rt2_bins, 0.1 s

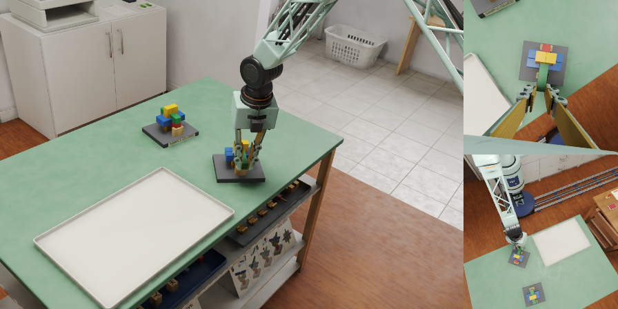R 849 -173 97, 10 -9 -99, -66 -75 0, 22. Camera 215 751 890, 49 -66 -57, -76 -64 9

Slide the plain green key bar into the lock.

0 129 127 128 128 128 128 236
